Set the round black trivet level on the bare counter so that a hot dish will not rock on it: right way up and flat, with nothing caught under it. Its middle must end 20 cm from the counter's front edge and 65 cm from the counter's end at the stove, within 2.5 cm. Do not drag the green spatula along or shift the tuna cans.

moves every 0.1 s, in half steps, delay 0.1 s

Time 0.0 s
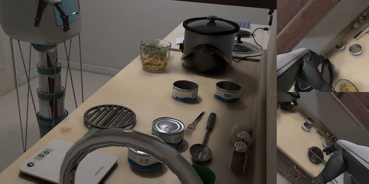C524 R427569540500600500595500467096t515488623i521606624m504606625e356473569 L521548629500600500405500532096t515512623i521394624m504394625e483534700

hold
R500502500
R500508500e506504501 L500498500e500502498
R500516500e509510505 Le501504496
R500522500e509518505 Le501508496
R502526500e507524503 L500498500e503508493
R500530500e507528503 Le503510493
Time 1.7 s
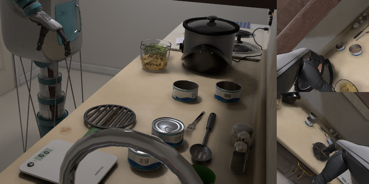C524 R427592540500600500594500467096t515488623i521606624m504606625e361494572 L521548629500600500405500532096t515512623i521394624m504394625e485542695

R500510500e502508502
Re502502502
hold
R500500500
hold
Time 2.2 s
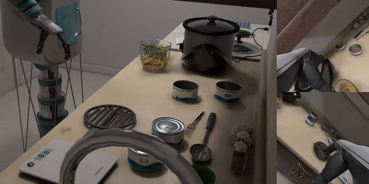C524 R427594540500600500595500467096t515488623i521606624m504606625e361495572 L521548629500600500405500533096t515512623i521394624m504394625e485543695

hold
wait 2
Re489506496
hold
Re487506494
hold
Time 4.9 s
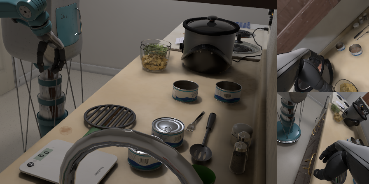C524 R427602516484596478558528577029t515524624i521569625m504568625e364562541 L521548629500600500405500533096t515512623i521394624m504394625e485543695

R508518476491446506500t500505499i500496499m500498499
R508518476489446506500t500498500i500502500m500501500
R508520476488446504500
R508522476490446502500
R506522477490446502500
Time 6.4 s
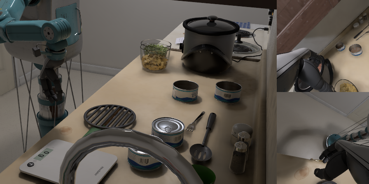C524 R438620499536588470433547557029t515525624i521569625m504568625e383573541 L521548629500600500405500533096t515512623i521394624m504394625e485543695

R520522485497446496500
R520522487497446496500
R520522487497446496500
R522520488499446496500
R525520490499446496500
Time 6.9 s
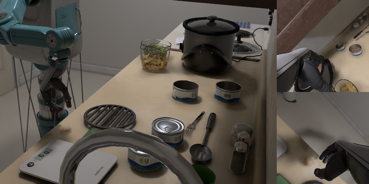C524 R444626496549587491415550517029t515525624i521569625m504568625e387574542 L521548629500600500405500533096t515512623i521394624m504394625e485543695

R525520490500446498500
R523518490500448498500
R525518494500448498500
R525518494498448498500
R526516498500456498500
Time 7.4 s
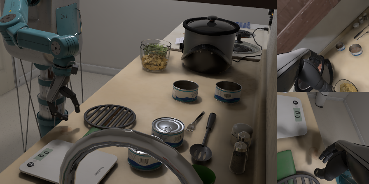C524 R451631495549586515418551475029t515525624i521569625m504568625e394575544 L521548629500600500405500533096t515512623i521394624m504394625e485543695

R522514498500468500500
R514508500498482500500
R506504501
hold
hold
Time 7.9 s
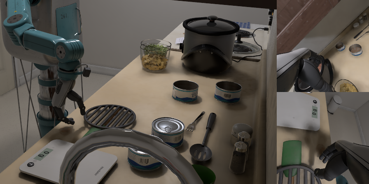C524 R454633495546586522423551462029t515525624i521569625m504568625e398575545 L521548629500600500405500533096t515512623i521394624m504394625e485543695

hold
R500504498
R500508498
R500512500
R498512500
R498512498
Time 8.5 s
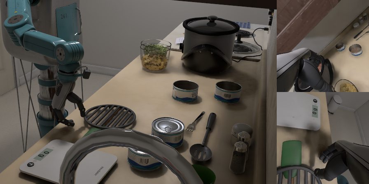C524 R453635495546586522423551462029t515525624i521569625m504568625e399576545 L521548629500600500405500533096t515512623i521394624m504394625e485543695

R500512498
R502512500
R500512500
R500514500
R500500500
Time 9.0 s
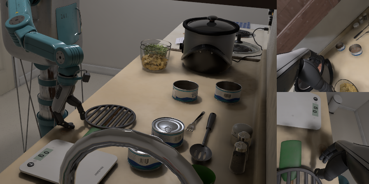C524 R453638494546586522423551462026t515525624i521566624m504566624e400576545 L521548629500600500405500533096t515512623i521394624m504394625e485543695

R502498502i500503501m500503501
Ri500503501
hold
hold
Ri500502501
R522502511
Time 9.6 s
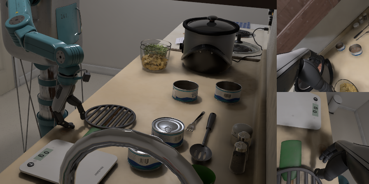C524 R453637494546586522423551462029t515525624i521568625m504569625e399576545 L521548629500600500405500533096t515512623i521394624m504394625e485543695

R575504537i500503501
R603504550
R570504535
R527500514505498493500
R500492500511500478500
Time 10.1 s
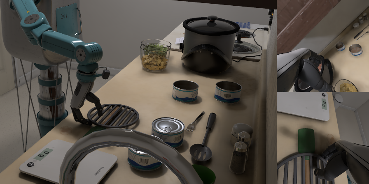C524 R468637502546586522423551462029t515525624i521568626m504569625e412575550 L521548629500600500405500533096t515512623i521394624m504394625e485543695

R493482497517500467500i501503500
R491476495520500462500m500499500
R493474495517500467500i500499499
R495486497509500480500i500498499m500497499
Ri499498500
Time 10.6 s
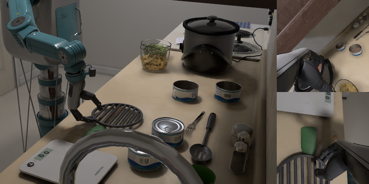C524 R468632501567567533440575471032t515525624i522571625m504572626e399577545 L521548629500600500405500533096t515512623i521394624m504394625e485543695

R500498500m500495498
Ri500499500
R496500501499500504500m500495499
R487504496494502511500m500494499
R477508498491508518500m500497499
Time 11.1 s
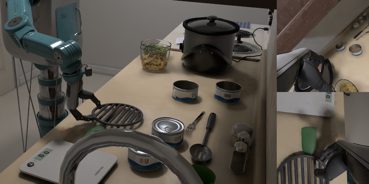C524 R467632501567567532440574471029t515524624i521569625m504568625e399577545 L521548629500600500405500533096t515512623i521394624m504394625e485543695

R468508505491518522500m500501500
R466502518492528524500m500503500
R466500530493538521500m500503501
R472500541495544519500
R482500552499550516500
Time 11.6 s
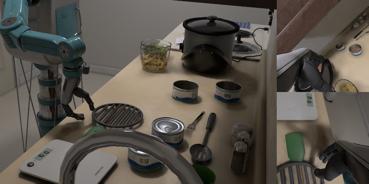C524 R459633504558580514423560480029t515525624i521569625m504568625e392578544 L521548629500600500405500533096t515512623i521394624m504394625e485543695

R491500556500552512500
R501502555502550510500
R506502550503546506500
R509502541502538502500
R507502529502528500500
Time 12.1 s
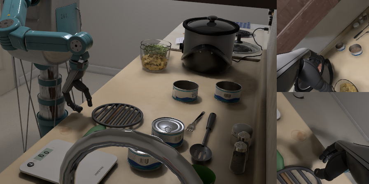C524 R457634517550586487417552520029t515525624i521569625m504569625e389580544 L521548629500600500405500533096t515512623i521394624m504394625e485543695

R505502515502514500500
hold
hold
R500488500500518502500t500498500i500502500m500502500
R502476502500536502500t500492500i500508500m500508500
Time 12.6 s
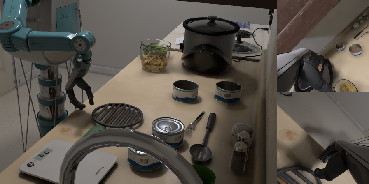C524 R458634520549586483419552528029t515525624i521569625m504569625e390581545 L521548629500600500405500533096t515512623i521394624m504394625e485543695

R504472501502550502500t500487500i500513500m500513500e519506505
R506474501503556504500t500484500i500516500m500516500e523498504
R506476499503560504500t500482500i500517500m500517500e524488500
R508476499505560503500t500482500i500517500m500517500e524480498
R508484497507560503500t500483499i500516499m500517499e524480498
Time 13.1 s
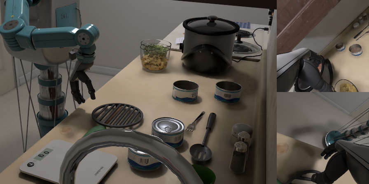C524 R459627519533587464442549565072t515504624i521591626m504591626e396579545 L521548629500600500405500533096t515512623i521394624m504394625e485543695

R509492492507560503500t500487499i500511499m500513500e525490504
R509498491507560503500i500506499
R511500490509560503500m500503500
R512500488508560501500i500501500
R512498486508560499500
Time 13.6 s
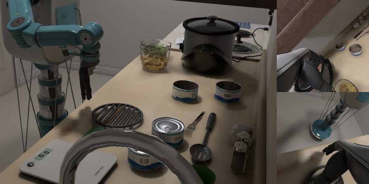C524 R460625517508591459485542590096t515488623i521604625m504606626e403577547 L521548629500600500405500533096t515512623i521394624m504394625e485543695

R514498484510560496500
R515498481510560496500
R515498479509560494500
R517496477507560493500
R516498475507558493500
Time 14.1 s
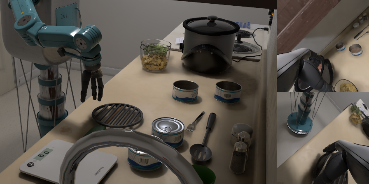C524 R463625512490594468538533586096t515488623i522606624m504606625e408575548 L521548629500600500405500533096t515512623i521394624m504394625e485543695

R518498473507558491500
R518498471506560489500
R519496469506560489500
R519498467504560487500
R521498466502560488500
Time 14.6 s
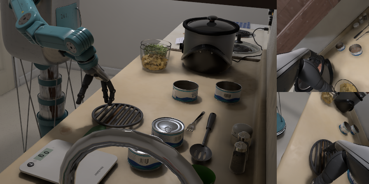C524 R468624506484597483581523554096t515488623i522606624m504606625e408573548 L521548629500600500405500533096t515512623i521394624m504394625e485543695

R519498467500558486500
R519498467498560486500
R519506467498560486500
R519516467495560485500e480532501
R519524469494560485500e479538505
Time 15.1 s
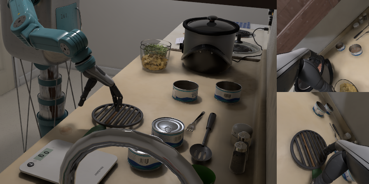C524 R473625497489599490599511502096t515488623i522606624m504606625e403578547 L521548629500600500405500533096t515512623i521394624m504394625e485543695

R518526473492558485500e481534505
R516526475492548489500e493524509
R513524480495534493500
R508516489497518496500
R503506495498506498500
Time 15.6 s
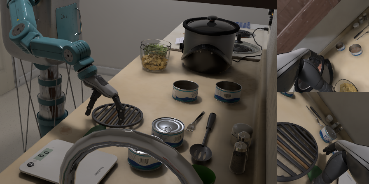C524 R477631490494599488592501460096t515488623i522606624m504606625e402584549 L521548629500600500405500533096t515512623i521394624m504394625e485543695

hold
hold
hold
hold
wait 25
R502518500
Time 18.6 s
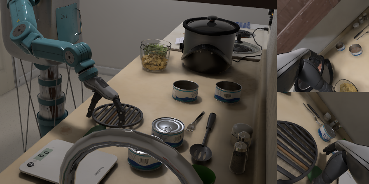C524 R478631490495599487591500459096t515488623i522606624m504606625e402584549 L521548629500600500405500533096t515512623i521394624m504394625e485543695

R502536502
R505536505
R506522509
R507512517
R510506525502500500500
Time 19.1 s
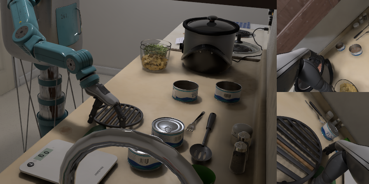C524 R479638491495599487591500459096t515488623i522606624m504606625e403587551 L521548629500600500405500533096t515512623i521394624m504394625e485543695

R513502530504500497500
R515500532506498497500
R510500523
R506500509504500499500t502500500
R500500502502500500500i500499500
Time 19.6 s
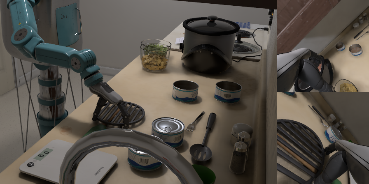C524 R481638498496599490592500460096t514487623i521606624m504606625e402588551 L521548629500600500405500533096t515512623i521394624m504394625e485543695

hold
hold
Rt502501501
hold
Ri501499500
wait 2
Rt502502500i501498501
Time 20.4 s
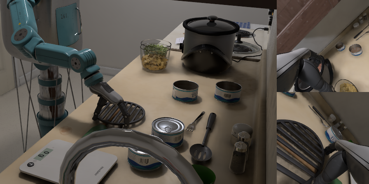C524 R481638498496600491592500460096t515487623i521605624m504606625e402588551 L521548629500600500405500533096t515512623i521394624m504394625e485543695

Ri500496502
Ri500494502
hold
Rt501502500i500495501
Rt501502500i500496501
Rt501503501
Rt501504501i501495501
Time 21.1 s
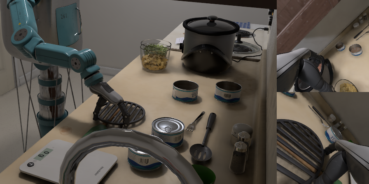C524 R481638498496600491592500460096t516489623i521600625m504606625e402588551 L521548629500600500405500533096t515512623i521394624m504394625e485543695

hold
Ri501495501
hold
Ri500496501
Ri500495501
hold
Rt500502501i500495501
hold
Rt500502500i501496501
Rt501501500
hold
Rt501502501
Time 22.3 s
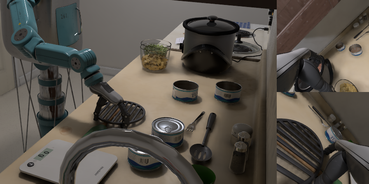C524 R482638498496600491592500460094t516491623i521595627m504606625e402588551 L521548629500600500405500533096t515512623i521394624m504394625e485543695

hold
Rt501501500
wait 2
R506500515502500500500
R513500530506500497500i500498500
R521500543510500496500i500499500e504522514
R524500549512498496500e512530522
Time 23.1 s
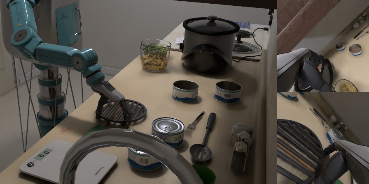C524 R484638503498600495592500460094t516492623i521594627m504606625e402591552 L521548629500600500405500533096t515512623i521394624m504394625e485543695

R527500552511496494500e514532526
R527500552509496494500e516528524
R527500552512496496500e518522523
R529498552512494496500e520516521
R531500552512494496500e517514520
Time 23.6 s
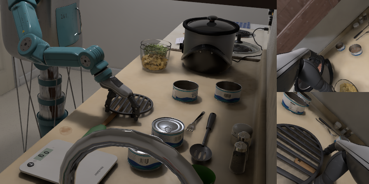C524 R491638518502600505593500464093t516492623i521594627m504606625e406597559 L521548629500600500405500533096t515512623i521394624m504394625e485543695

R531500554512492496500e517510518
R531500554512492496500
R531498552512492496500
R531500552512490496500
R531500552512490496500i501500500
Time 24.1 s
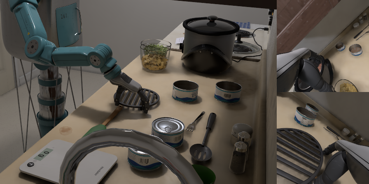C524 R500638532505599516596500471093t516492623i521594627m504606625e411599563 L521548629500600500405500533096t515512623i521394624m504394625e485543695

R533500553512488496500i500501500
R532500550512488496500
R529500544510490498500
R522500535508492499500i500506499
R516500524506494499500i500507499
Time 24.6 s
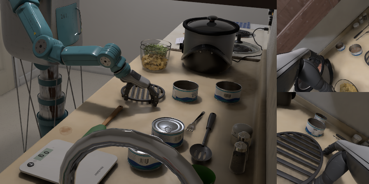C524 R508638545505597525598500480095t516492623i521597626m504607625e417599567 L521548629500600500405500533096t515512623i521394624m504394625e485543695

R510500515504496499500t501500499i500508498
R505500507
hold
R497494492
R492482485t502501500
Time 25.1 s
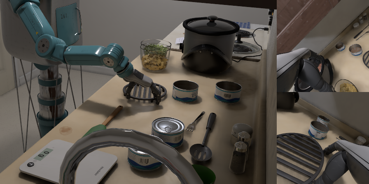C524 R509638546505596527598500482096t516492622i521604625m504607625e418598567 L521548629500600500405500533096t515512623i521394624m504394625e485543695

R489454482t501499501
R483426484t499497501
R473410486t499496501
R466408491e492494489
R463418494e503504506
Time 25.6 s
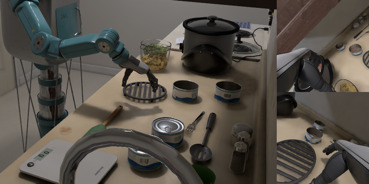C524 R503619542506596527598499482096t516488623i521604625m504607625e415595562 L521548629500600500405500533096t515512623i521394624m504394625e485543695

R465438497e508508511
R478466500e505504505
hold
hold
R500500500
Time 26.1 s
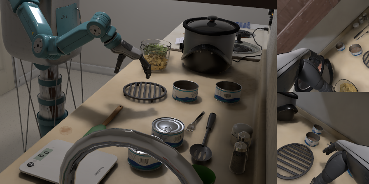C524 R498610542505596527598500482096t515487623i521604625m504607625e416596564 L521548629500600500405500533096t515512623i521394624m504394625e485543695

R500500500
hold
hold
hold
hold
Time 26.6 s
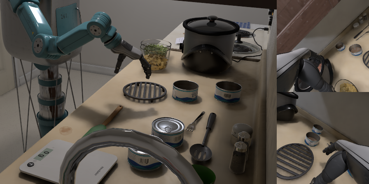C524 R498610542505596527598500482096t515487623i521604625m504607625e416596564 L521548629500600500405500533096t515512623i521394624m504394625e485543695

hold
hold
hold
hold
hold
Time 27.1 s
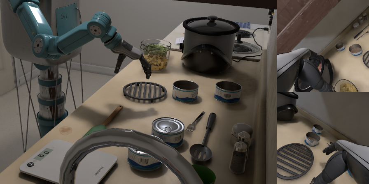C524 R498610542505596527598500482096t515487623i521604625m504607625e416596564 L521548629500600500405500533096t515512623i521394624m504394625e485543695

done
